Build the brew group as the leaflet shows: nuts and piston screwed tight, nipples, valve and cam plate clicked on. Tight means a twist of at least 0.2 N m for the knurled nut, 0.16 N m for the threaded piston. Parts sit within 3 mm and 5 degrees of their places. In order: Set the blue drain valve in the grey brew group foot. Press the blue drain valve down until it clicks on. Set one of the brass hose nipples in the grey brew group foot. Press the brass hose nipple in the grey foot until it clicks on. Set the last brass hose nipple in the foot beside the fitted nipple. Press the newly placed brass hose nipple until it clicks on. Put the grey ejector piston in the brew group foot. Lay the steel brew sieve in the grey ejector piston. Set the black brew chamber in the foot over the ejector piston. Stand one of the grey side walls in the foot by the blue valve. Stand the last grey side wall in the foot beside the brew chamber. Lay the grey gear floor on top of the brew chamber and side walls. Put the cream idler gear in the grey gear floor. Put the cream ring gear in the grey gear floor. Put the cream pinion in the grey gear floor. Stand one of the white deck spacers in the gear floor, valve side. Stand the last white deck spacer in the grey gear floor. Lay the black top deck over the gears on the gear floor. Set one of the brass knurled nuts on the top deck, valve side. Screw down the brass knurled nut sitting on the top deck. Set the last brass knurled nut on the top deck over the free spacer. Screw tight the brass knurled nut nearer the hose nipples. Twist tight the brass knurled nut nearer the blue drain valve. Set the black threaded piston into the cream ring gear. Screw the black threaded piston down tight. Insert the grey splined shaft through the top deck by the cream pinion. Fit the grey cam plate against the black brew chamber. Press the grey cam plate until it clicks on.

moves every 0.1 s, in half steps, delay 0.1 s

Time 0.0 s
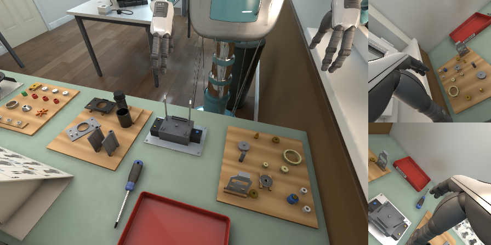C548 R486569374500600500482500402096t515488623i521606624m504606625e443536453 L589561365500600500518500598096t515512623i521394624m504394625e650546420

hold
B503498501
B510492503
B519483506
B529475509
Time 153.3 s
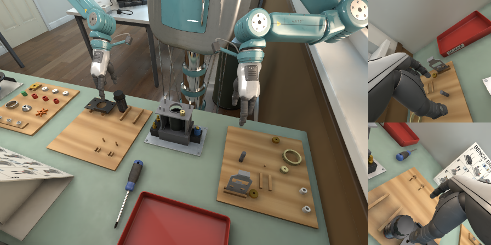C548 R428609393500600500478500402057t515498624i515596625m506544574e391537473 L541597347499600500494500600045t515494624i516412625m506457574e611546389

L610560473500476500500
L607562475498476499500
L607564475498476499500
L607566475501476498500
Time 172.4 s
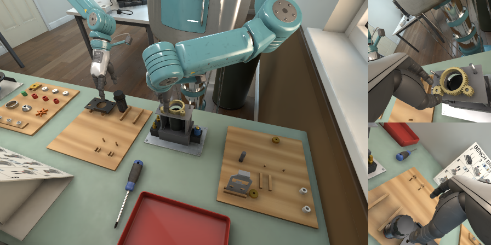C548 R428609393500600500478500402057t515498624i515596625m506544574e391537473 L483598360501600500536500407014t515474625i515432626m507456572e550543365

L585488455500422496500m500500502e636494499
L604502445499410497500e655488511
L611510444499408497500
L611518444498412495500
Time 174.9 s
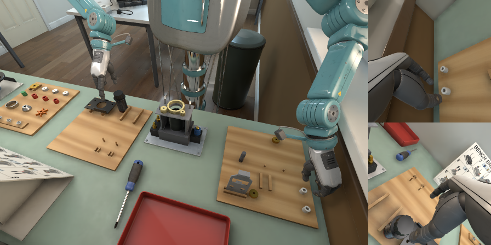C548 R428609393500600500478500402057t515498624i515596625m506544574e391537473 L589629305516599503478501598014t515474625i515432626m507456575e607544382

L496534498502500501500
L496542498
L498538499
L500524500
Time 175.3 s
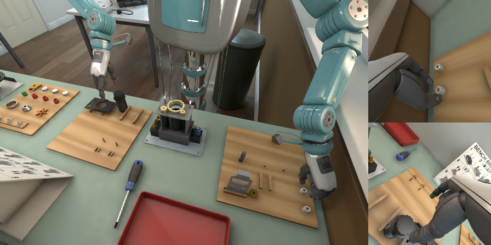C548 R428609393500600500478500402057t515498624i515596625m506544574e391537473 L588635305515599504478500598014t515474625i515432626m507456575e604547382

hold
hold
Lt500497500i500505500
Lt500494500i501508500
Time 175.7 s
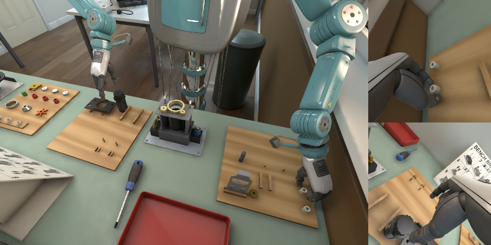C548 R428609393500600500478500402057t515498624i515596625m506544574e391537473 L588638305515599504478500598014t515474625i515432626m507456575e602549382

Li501508500
Lt500495500i501508500
Lt500495500i501508500
Lt500499500i500504499
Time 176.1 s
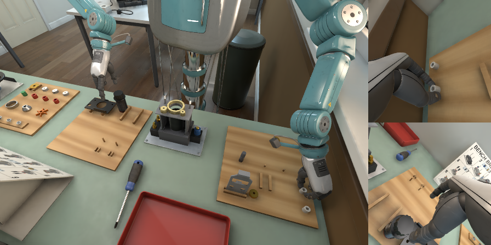C548 R428609393500600500478500402057t515498624i515596625m506544574e391537473 L588638305515599504478500598004t515468625i516441627m507456575e602549382

Lt500495498i501507497m500500498
Lt500494498m500500497
Lm500500497
Lm500500497
Lm500500497
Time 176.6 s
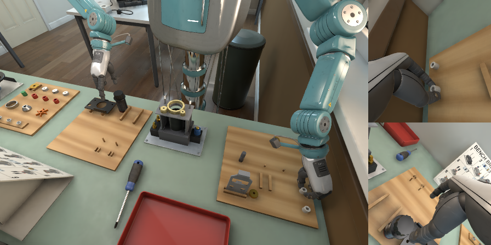C548 R428609393500600500478500402057t515498624i515596625m506544574e391537473 L588638305515599504478500598003t515468624i516442626m507456572e602549382

Lm500500497
hold
L500498500m500500497
L500486500
L496470500500504500500
L474450507503526503500
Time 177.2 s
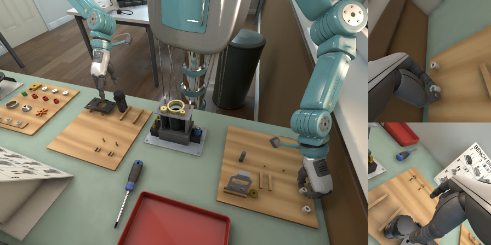C548 R428609393500600500478500402057t515498624i515596625m506544574e391537473 L588637305515599504478500598003t515468624i516442626m507456567e602549382

L447436513504548506500
L424432523505566509500
L405436533506578511500
L397440540506582511500
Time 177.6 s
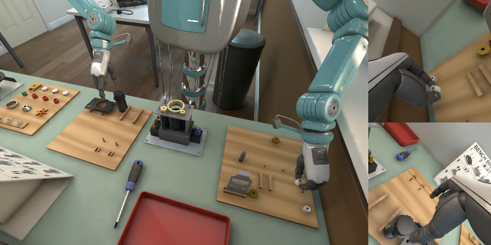C548 R428609393500600500478500402057t515498624i515596625m506544574e391537473 L578625308513599502508497600003t515468624i516442626m507456567e611539382

L397446547504582510500
L397448551503580510500
L398450556501580509500
L398452560501582507500
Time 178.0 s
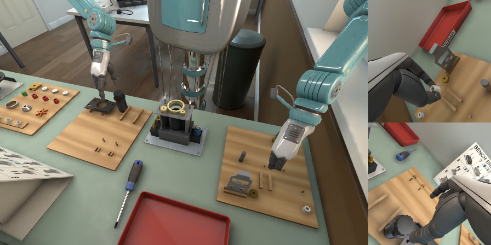C548 R428609393500600500478500402057t515498624i515596625m506544574e391537473 L556613317506600499563497578003t515468624i516442626m507456566e614530381

L400454565500582506500
L401456568497582507500
L403458573497582507500
L406458578495584507500e464518477
